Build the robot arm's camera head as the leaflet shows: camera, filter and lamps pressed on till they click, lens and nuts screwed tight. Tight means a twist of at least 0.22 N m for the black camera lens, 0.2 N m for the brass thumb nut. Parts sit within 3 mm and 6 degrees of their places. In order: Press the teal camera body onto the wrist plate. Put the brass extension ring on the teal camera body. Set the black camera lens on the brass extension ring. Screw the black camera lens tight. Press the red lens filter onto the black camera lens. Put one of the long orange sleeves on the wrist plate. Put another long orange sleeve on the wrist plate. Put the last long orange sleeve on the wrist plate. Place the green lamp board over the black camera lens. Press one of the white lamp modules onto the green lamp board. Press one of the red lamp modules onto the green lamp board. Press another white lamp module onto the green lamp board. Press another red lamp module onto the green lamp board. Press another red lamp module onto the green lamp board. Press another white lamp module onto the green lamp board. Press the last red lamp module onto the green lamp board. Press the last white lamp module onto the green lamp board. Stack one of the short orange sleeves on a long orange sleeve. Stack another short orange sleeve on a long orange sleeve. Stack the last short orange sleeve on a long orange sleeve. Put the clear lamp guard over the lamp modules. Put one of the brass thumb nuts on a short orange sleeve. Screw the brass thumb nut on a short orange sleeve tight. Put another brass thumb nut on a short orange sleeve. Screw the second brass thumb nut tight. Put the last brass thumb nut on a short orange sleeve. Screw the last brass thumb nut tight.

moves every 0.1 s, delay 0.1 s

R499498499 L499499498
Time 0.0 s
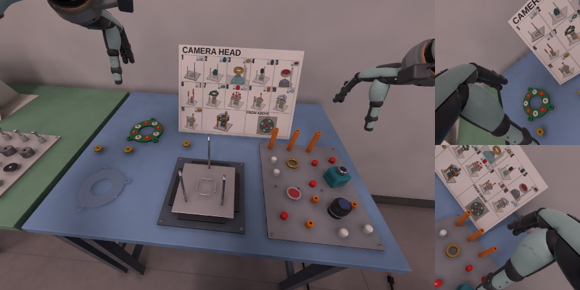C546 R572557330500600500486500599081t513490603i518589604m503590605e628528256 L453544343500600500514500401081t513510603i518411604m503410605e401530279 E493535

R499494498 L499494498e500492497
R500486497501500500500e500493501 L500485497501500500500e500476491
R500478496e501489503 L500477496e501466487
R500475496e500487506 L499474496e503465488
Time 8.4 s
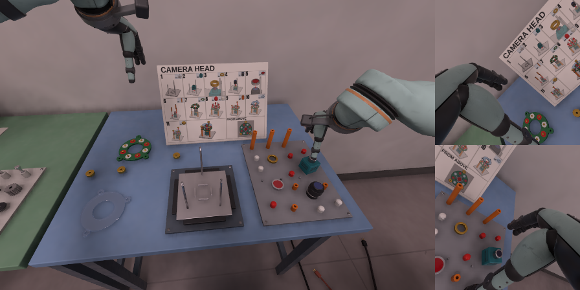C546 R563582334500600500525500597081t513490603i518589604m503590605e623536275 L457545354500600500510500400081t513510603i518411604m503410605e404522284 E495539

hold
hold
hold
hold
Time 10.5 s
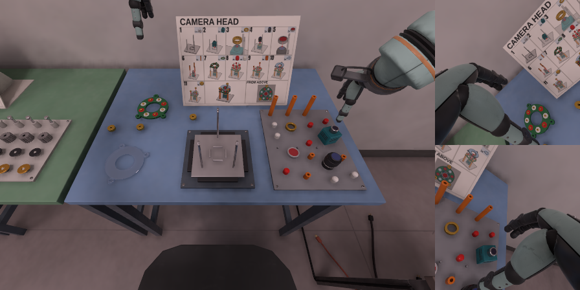C555 R575580332500600499546501589070t513498604i520581605m505579605e626534268 L461545353499600500507500400081t513510603i518411604m503410605e402519289 E500548

R515521512501518500500t500507501i500496501m500497500 L468532475499492500500
R516521511500518499500t500502500i500498500m500499500 L469532474499492500500
R516521511500519499500t500507500i500497500m500497500 L469531474499492500500
R516521511501519499500t500513500i500494500m500494500 L468531474499492500500
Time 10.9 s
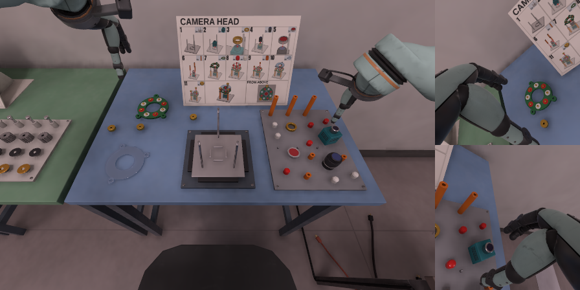C555 R582590338500600499569501572062t513503605i520577606m505576605e624538273 L448560342500600501519501402081t513510603i518411604m503410605e389524279 E500548

R515522511501518499500t500498500i501500500m500501500e491505515 L468532475500492500500
R515522511500518500500m500502500e489500515 L470531476500492500500
R515520512500518500500e488500516 L476524480499494500500
R515519511501517499500e488499515 L483516485499496500500
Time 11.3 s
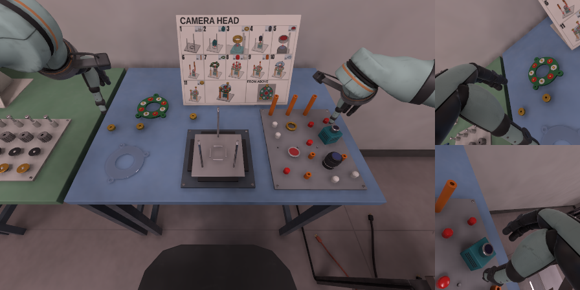C555 R589600343500600499587501550057t513505605i520575606m505575605e620541279 L434574332500600501531501405081t513510603i518411604m503410605e379528267 E500548

R513518509501514499500e489503514 L491510492499497500500
R510511507501511500500e492504510 L497501497
R505506503
hold
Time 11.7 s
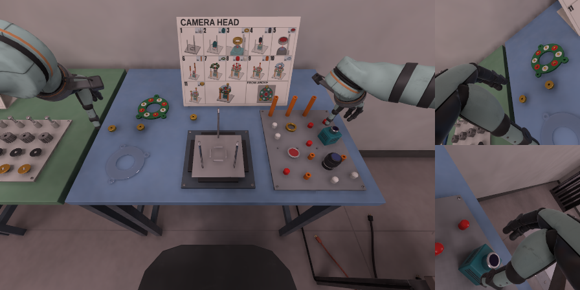C555 R595608348500600500596500529062t513502605i520576606m505576605e616542284 L429580328500600500535500406081t513510603i518411604m503410605e376529262 E500548

R500498498500500500500
hold
hold
hold
